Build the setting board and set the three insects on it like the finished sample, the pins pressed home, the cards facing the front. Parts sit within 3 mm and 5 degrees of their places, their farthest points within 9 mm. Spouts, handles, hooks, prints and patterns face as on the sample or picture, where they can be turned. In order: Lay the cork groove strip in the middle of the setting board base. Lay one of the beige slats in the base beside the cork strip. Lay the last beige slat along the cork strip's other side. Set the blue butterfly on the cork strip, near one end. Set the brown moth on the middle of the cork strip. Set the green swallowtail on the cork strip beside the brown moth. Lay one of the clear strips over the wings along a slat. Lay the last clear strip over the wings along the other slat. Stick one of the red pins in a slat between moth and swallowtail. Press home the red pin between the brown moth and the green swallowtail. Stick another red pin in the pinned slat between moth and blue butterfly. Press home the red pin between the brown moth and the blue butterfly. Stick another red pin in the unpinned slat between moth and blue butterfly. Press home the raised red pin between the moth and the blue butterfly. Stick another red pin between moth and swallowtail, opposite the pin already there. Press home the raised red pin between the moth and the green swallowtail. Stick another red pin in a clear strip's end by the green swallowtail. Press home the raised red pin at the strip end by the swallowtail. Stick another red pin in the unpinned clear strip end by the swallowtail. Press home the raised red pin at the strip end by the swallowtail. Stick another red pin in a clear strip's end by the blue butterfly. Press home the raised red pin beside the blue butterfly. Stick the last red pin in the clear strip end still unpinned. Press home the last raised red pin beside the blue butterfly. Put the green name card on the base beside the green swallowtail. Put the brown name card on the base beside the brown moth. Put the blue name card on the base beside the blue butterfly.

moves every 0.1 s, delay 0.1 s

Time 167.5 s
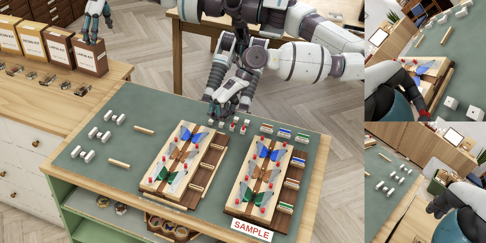C542 R416685593500600500463499407119t521486652i530630654m506630655e394687713 L533727509502598481583509555000t524456632i527430634m509447581e669686532

L485484472500496500500e481490488
L481488465500496500500e476493486
L478491458500496500500t501495498m500498499e472497485
L475494453500496500500e471497485
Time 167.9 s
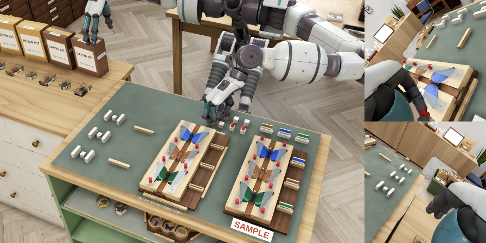C542 R416685593499600500463499407119t521486652i530630654m506630655e394687712 L526722496503598481580509559000t524456633i527430635m509445579e660683527

L473497450499496500500e466500484
L472499448499496500500e466499485
L472501448499496501500e465501486
L472500447498495501500e464500487
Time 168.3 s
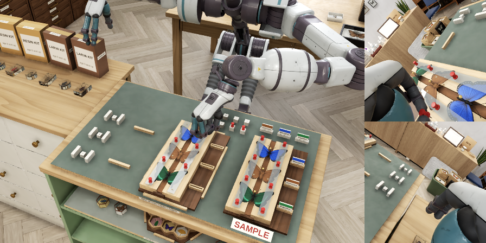C542 R416685592499600500463499407119t521486652i530630654m506630655e394687713 L514720475504598482576508564000t524456633i527430635m509444579e646682521

L473502448498495501500e463502488
L472500448499496501500e461501489
L472501448499496500500e458501490
L472502449499496500500e455501491
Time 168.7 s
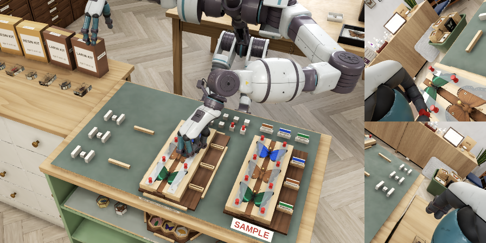C542 R416685593499600500463500407119t521486652i530630654m506630655e394687713 L503721454505598482572508569000t524456633i527430635m509444579e629682516

L473504451498496500500e455501493
L476505454498495500500e459501496
L480507462498495500500e465502498
L485509472498496501500
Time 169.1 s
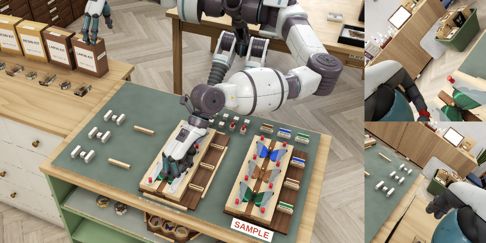C542 R416685593499600500463500407119t521486652i530630654m506630655e394687713 L493722436507598483568508573000t524456633i527430635m509444579e611682514

L491510483
L497511492
L499509498499499500500
hold
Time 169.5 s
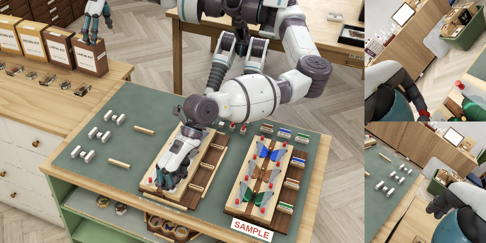C542 R416685593500600500463499407119t521486652i530630654m506630655e394687713 L491727431507598482566509574000t524456633i527430635m509444579e606684514

L500501500499500500500
hold
hold
L500501500501500500500
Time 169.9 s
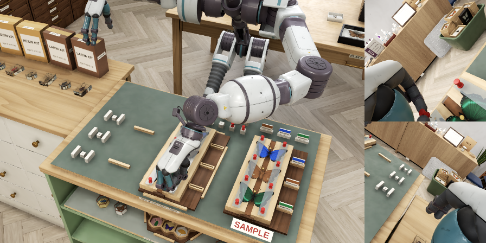C542 R416685593500600500463499407119t521486652i530630654m506630655e394687713 L491727431507598481566510574000t524456633i527430635m509444579e606684514

L499502500502500501500
L499503500503500501500
L500503500
L500503500
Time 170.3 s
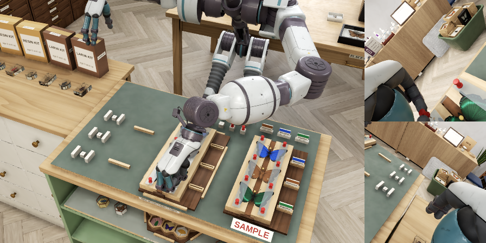C542 R416685593500600500463499407119t521486652i530630654m506630655e394687713 L490728431506599484566508575000t524456633i527430635m509444579e606685514

L500503500
L501503500
L502502500
L502502500
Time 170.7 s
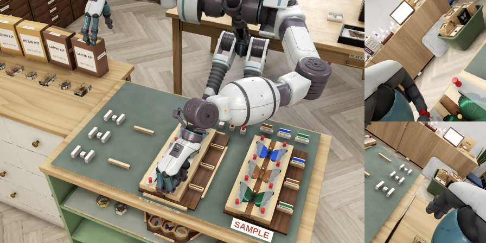C542 R416685593500600500463499407119t521486652i530630654m506630655e394687713 L491729431506599484566508575000t524456633i527430635m509444579e606686514

hold
L500502500
L500504500
L500506500
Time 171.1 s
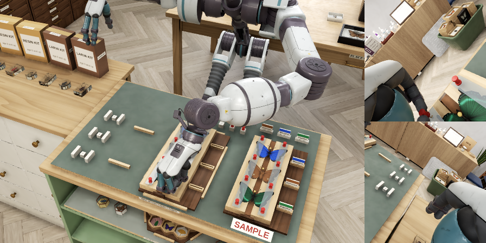C542 R416685593500600500463499407119t521486652i530630654m506630655e394687713 L491729431506599484566508575000t524455632i527430634m509444579e606686514

L500507500
hold
L500503500
hold
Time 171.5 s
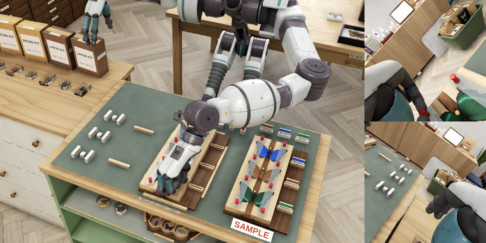C542 R416685593500600500463499407119t521486652i530630654m506630655e394687713 L491731431506599484566508575000t524455632i527430634m509444579e606687514

hold
L500501500t501498499i500502499
Lt500500501i500501500
Lt500501500i500499500
Lt500501500
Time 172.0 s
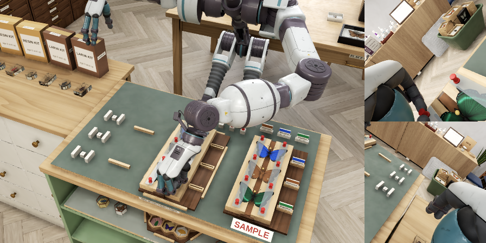C542 R416685593500600500463499407119t521486652i530630654m506630655e394687713 L491731431506599484566508575000t524456633i527429635m509444579e606687514

Lt500501500i500499500
L500499500t500502500i500499500
L500494500t500504500i499495500
L500489500
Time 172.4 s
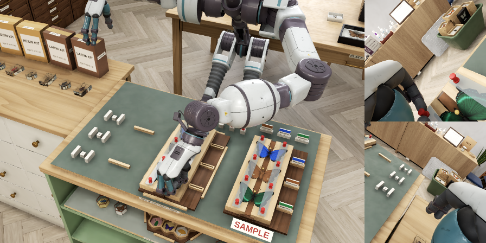C542 R416685593500600500463500407119t521486652i530630654m506630655e394687713 L491731431506599484566508575002t524458633i527427635m509444579e606687514

L501486501503500499500i500497500e497489500
L503487502506500499500i500498500m500501506
L506490503510500499500m500502509
L509495505512500498500t500501501i499499501m500502509
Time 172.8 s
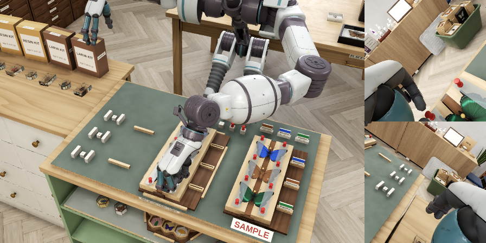C542 R416685593500600500463499407119t521486652i530630654m506630655e394687713 L492725432507599491566502575006t524461633i527423634m509445584e605683514

L509500506511500498500m499500507
L506503506507500499500i500499501m499500505
L503506503504500499500m500500504
L501508501
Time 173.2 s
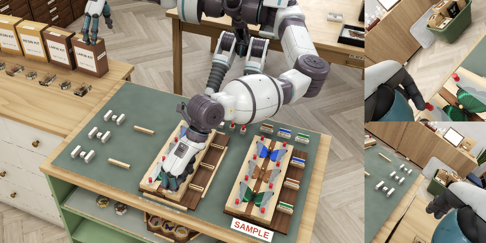C542 R416685593500600500463499407119t521486652i530630654m506630655e394687712 L495726435509600503566492575007t524461633i527423635m508446592e604683514

L500509500
L500511499
L500510499i499499501
L500510500
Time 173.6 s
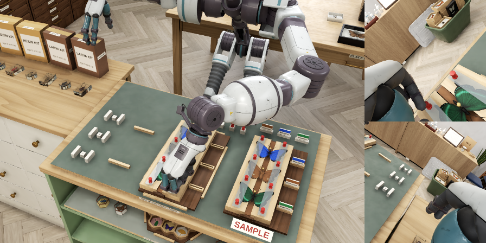C542 R416685593500600500463499407119t521486652i530630654m506630655e394687713 L495728435509600503566492575006t524461634i527424634m509446593e603684514

Li499498502
hold
Li499498503
Li499497503
L500508500
L501503500i499497504
L502497501500501499500
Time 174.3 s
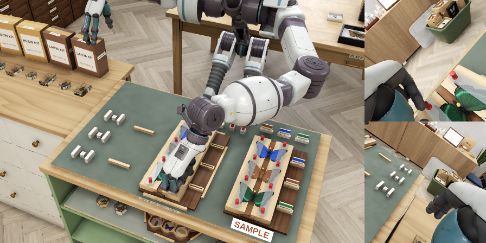C542 R416685593500600499463499407119t521486652i530630654m506630655e394687713 L495728435508600502566493575006t524461634i526423634m509446593e604685514

L505495507499502499500i499497503e510495500
L510494514498503500500e523495501
L517494525498503501500e536497502
L522495533498504501500i500501498
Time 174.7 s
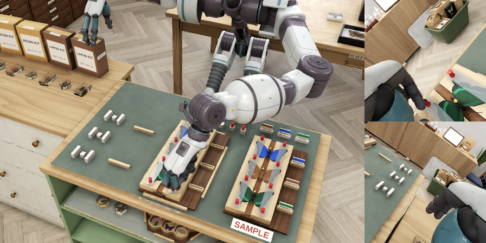C542 R416685592500600500463500407119t521486652i530630654m506630655e394687713 L497726438509600500568494573008t524461634i526420638m509446593e612683514

L527497540497504500500i500502498
L529498544497504500500
L531499546498504501500i500501499e550501510
L531499547498505501500e548499512
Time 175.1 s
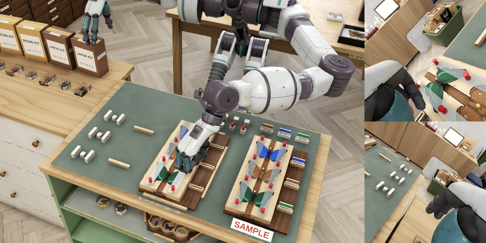C542 R416685593500600500463499407119t521486652i530630654m506630655e394687713 L508725455508600494572498569007t524461634i526422636m509446593e633684517

L531500547498505501500e547500514
L531500548498504500500e546502516
L531500547499504500500e543501517
L531500547499504500500e541501518
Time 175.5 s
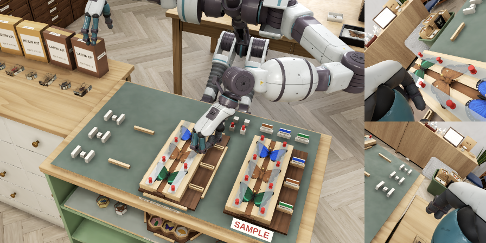C542 R416685593500600499463499407119t521486652i530630654m506630655e394687713 L521724474506599489576502565007t524461634i526422635m509446593e652685523

L531502547498504501500e543501521
L531503547498504501500
L530504545498505500500
L528508542498505500500
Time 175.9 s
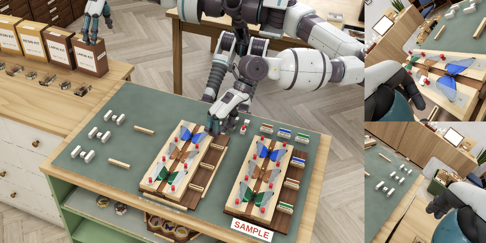C542 R416685593500600499463499407119t521486652i530630654m506630655e394687713 L534725492504599485580506560007t524461634i526422635m509446593e669686532

L523510535498504501500
L518512528498504501500e523502518
L512515518499503500500
L506517510499502500500
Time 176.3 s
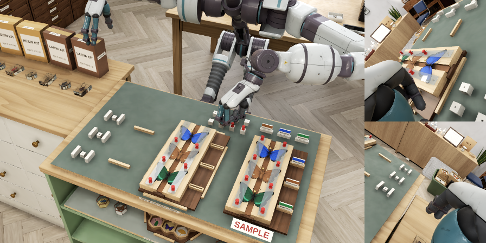C542 R416685593500600500463499407119t521486652i530630654m506630655e394687713 L543729505502598481583509555007t524461634i526422635m509446593e679687539

L502517504500501500500
L501514501
L500508500
L500503500
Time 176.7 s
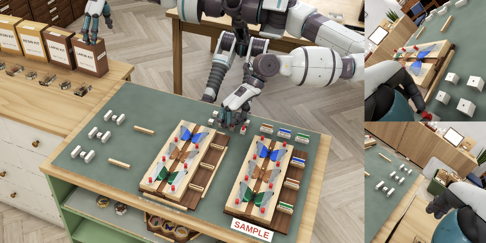C542 R416685592500600500463499407119t521486652i530630654m506630655e394687713 L544736507502598481584509554007t524461634i526422635m509446593e681690541

hold
hold
Lt500497500i500503500
Lt500496500i500505500
Lt500496500
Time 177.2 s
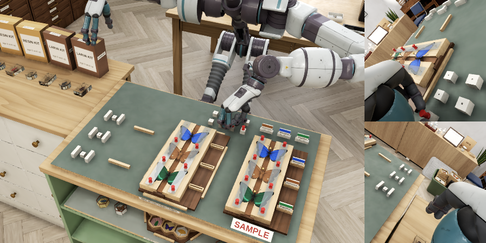C542 R416685593500600500463499407119t521486652i530630654m506630655e394687713 L544736507502598481584509554004t524459634i526424635m509446593e681690540

Lt500496500i501505500
Lt500497500i501505500
Lt500501500i500502500
Lt500500499i500501499
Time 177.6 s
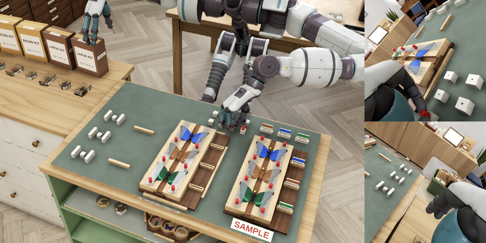C542 R416685593500600500463499407119t521486652i530630654m506630655e394687713 L544736507502598481584509554000t524457634i527429636m509446593e681690540

Lt501497498i501502498m500500497
Lt501495497i501504497m500501496
hold
Lt500495498i500505498m500500496
